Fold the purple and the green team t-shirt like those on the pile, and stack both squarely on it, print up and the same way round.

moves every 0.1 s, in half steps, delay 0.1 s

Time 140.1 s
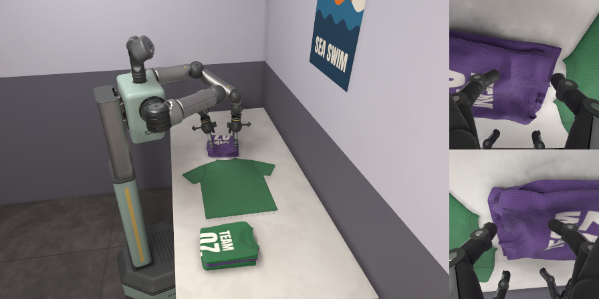C533 R479764685519598503492499600064t500456645i523602630m500538647r477601631e490658624 L515764687495600499508500400064t500543645i523397629m500461646r477397629e458655712

R500522498502504500500t500504499i500499500m500492499r500500499e498512500 L495524493t500498500i500501500m500501500r500499500
R500522500502504502500t500502500i500501499m500501500r500502498e500522498 L495524493500504498500t500497500m500503500r500500501
R498522498i500503497m500502500e500532500 L496524496500504500500i500498499m500496500
R500518498500502500500t500501500i500504496r500503498e500528496 L498520496t500499500i500499500m500497500
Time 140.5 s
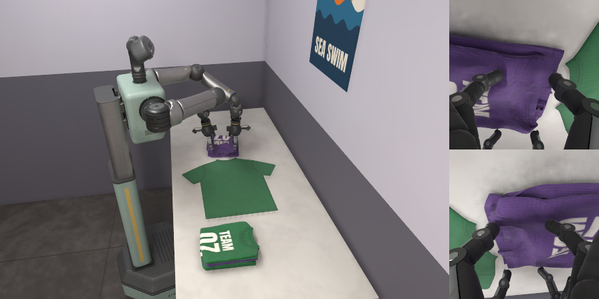C533 R479769686518598503495498600057t500459645i523599632m500534646r477599632e489661625 L514770686495600499505500400058t500541645i523399630m500465646r477397629e459659711

R500516498500504500500r500504496e501524494 L496518496500502500500i500499500r500499499
R500512498i500504496r500502498e498518500 L496512496
R498508498i500502498 L498508498500502500500
L498502498
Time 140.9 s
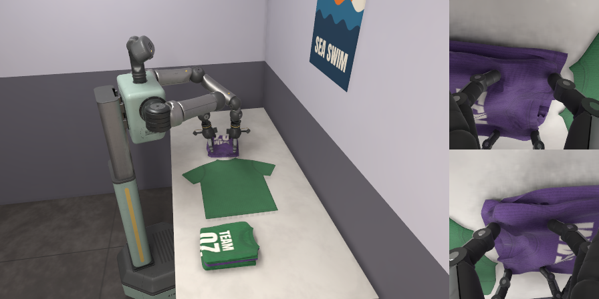C533 R480773686518598502497498600059t500460645i523599632m500537647r477602629e489666624 L514774686494600499503499400059t500540645i523397629m500462646r477398629e459661710

hold
L498498498
Ri500502498
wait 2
R498500498i500505495 L498502498
R500502498 L498504498
